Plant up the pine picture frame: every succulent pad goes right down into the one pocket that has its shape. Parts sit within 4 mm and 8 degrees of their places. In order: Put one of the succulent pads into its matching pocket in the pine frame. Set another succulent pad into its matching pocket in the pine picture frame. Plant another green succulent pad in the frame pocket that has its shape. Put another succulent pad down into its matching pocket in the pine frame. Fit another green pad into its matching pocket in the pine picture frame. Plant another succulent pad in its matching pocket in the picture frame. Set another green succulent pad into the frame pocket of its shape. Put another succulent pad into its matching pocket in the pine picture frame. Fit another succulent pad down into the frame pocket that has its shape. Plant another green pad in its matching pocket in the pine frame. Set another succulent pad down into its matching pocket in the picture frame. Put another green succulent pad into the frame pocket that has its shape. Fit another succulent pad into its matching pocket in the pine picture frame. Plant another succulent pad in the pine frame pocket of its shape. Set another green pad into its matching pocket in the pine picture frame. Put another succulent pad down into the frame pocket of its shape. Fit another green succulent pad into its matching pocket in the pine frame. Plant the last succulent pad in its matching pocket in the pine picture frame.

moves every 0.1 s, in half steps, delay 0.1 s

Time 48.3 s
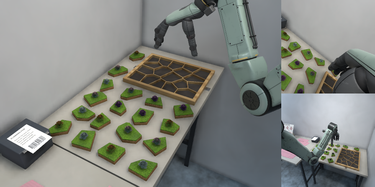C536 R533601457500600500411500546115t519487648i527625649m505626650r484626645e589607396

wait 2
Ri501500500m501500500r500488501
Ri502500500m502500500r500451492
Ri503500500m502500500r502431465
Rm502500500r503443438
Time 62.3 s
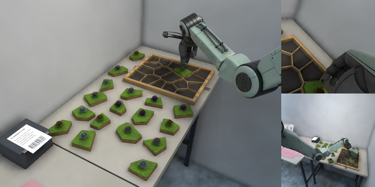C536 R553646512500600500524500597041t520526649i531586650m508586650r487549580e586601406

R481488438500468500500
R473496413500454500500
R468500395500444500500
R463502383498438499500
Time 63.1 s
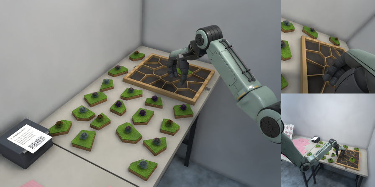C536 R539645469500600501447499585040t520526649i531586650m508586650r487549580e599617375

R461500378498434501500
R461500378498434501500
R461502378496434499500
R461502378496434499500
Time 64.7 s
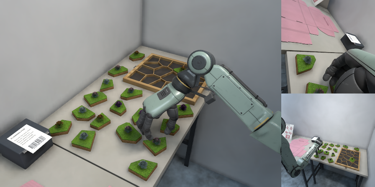C536 R517650400500600500403500475040t520526649i531586650m508586650r487549580e605620358

R498530499
R498534499
R500530500
R500522500
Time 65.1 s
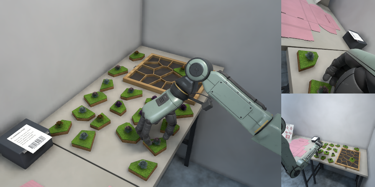C536 R517656400500600500403500475040t520526649i531586650m508586650r487549580e607620357

hold
R500502500
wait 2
Rt500503500i500497500m500496500
Rt500504500i500495500m500495500
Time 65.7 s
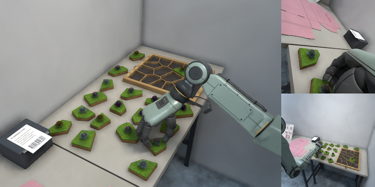C536 R517658400500600500403500475039t520527649i531585650m508585650r487549580e607620357

Rt500504500i500495500m500495500
Rt500504500i500495500m500495500
Rt500504500i500495500m500495500
Rt500504500i500495500m500495500
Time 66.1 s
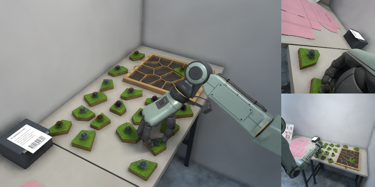C536 R517658400500600500403500475028t520531649i531579650m508579650r487549580e607620357

Rt500501500i500499500m500499500
Rt500505499i499499499m500498499r500500499
Rt500507498i499498499r500500496
Rt500508498i500496499m500496498
R500496500r500500496
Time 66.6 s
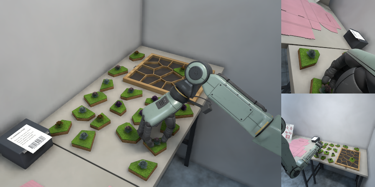C536 R517658400500600500403500475027t520532649i530578650m508578650r487549577e607620357

R500488500r500500497
R500474500i499496499m500496499r500500497
R499460502r500501497
R504452507500506500500
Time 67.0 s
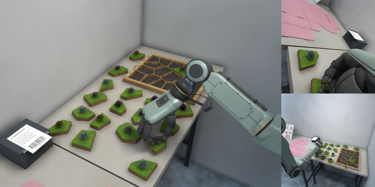C536 R517652400500600500403500475026t520532649i531578650m508578650r487549572e606620358

R509448519500514500500r500501497
R522456540500530500500
R533470564500548500500
R544484584500564500500
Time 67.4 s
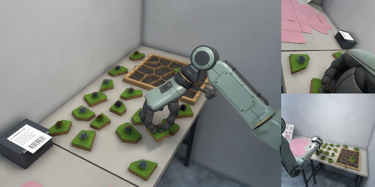C536 R520644407500600500400500492026t520532649i531578650m508577650r487550569e607620358

R552492599500576500500
R558500607501584498500
R559502611501586498500
R559500613502588499500
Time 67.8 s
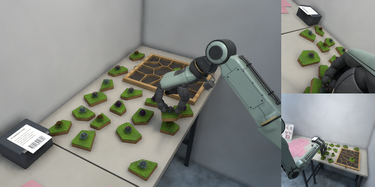C536 R532642429500600499413501549026t520532649i531578650m508577650r487550569e609620357

R559500613502588499500
R559500611502586499500
R559500611503586497500
R559500611503586497500
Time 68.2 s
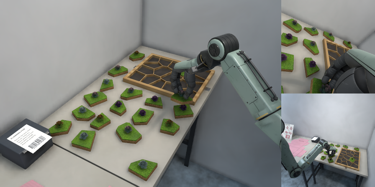C536 R547642456499600499469501595026t520532649i531578650m508577650r487550569e604619364

R559500611503586497500
R555500604502582499500
R548500593502572499500
R539504574501556496500
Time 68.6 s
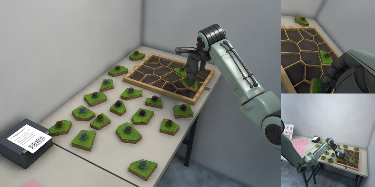C536 R558642477499600499523501597026t520532649i531578650m508577650r487550569e596615379

R525510549501538496500
R514520525502522499500
R505530510
R502530501501502498500
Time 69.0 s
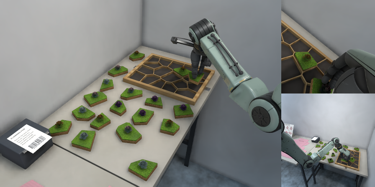C536 R563646486499600500547500588026t520532649i531578650m508577650r487550569e593613385

R500524500
R498514499
R498506499
hold
